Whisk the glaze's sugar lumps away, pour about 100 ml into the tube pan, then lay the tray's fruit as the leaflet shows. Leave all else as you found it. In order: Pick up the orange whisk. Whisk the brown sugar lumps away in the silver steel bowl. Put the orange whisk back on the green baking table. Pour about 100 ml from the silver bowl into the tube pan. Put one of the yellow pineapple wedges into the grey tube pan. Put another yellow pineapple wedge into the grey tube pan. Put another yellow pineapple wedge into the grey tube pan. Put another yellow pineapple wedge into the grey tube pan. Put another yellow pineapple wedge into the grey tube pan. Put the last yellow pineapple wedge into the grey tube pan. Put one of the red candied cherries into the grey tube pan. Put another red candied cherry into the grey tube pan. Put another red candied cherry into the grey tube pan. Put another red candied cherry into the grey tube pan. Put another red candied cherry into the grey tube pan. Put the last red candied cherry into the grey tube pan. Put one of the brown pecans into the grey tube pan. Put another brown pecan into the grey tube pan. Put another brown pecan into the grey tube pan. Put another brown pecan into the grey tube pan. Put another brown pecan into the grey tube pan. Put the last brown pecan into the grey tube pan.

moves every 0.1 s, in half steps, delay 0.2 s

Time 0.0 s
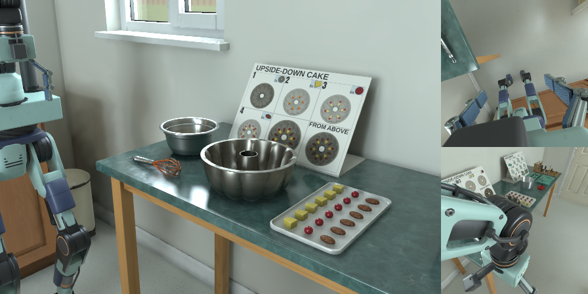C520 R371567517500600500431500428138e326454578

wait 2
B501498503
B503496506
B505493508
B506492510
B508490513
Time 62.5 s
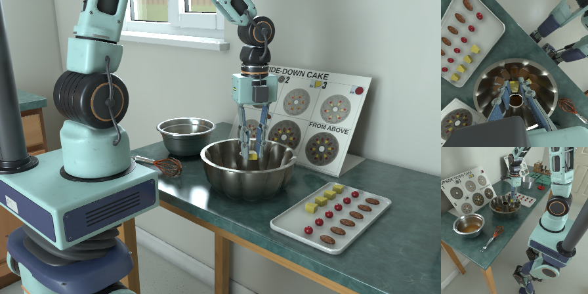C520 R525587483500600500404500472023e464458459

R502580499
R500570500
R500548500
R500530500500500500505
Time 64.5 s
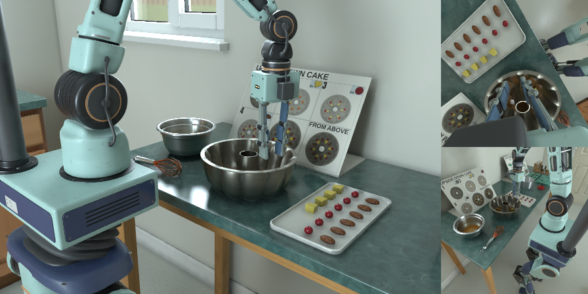C520 R539583475500600500413500451032e471460459

R569566459499474498500e580544495
R541566478499480498500
R518548491501490498500
R502524501501496498500
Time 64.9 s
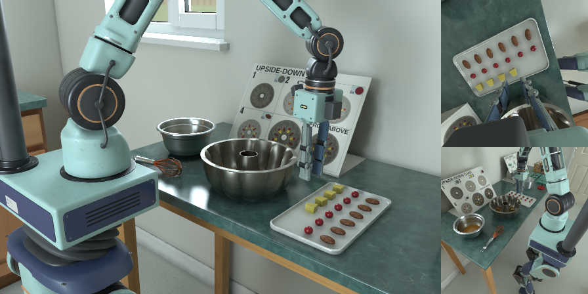C520 R559593463499600500425499434032e490469461

hold
R500500500499500498500
hold
R500502500
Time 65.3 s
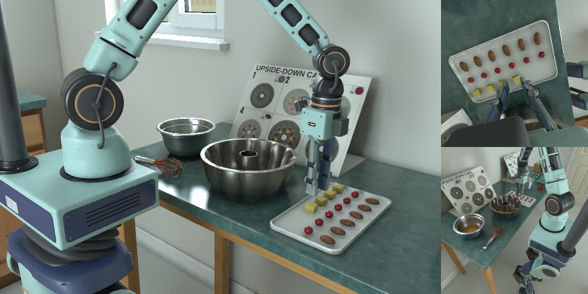C520 R562599462499600501428500430032e495472460

R498510499
R495522497
R496536495
R497546497498498499500
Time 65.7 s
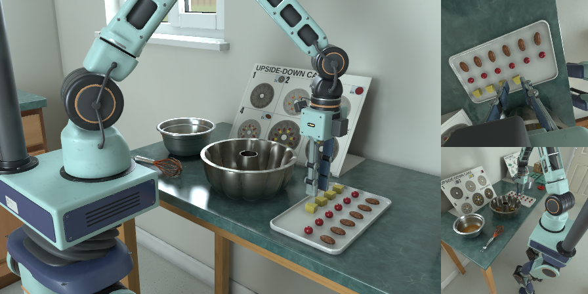C520 R561600462500600500428500430032e495472460

R498542499
R498528501500500500500
R499514498
R502504499
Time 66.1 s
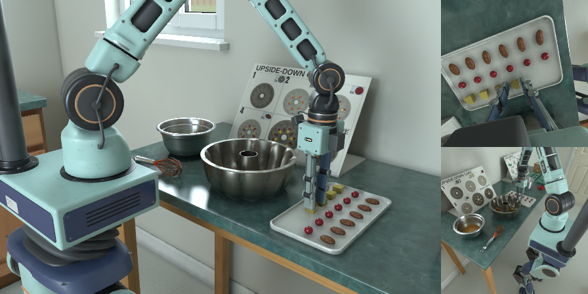C520 R561608462500600499429500430032e499476462

hold
R500500500500500500489
hold
hold
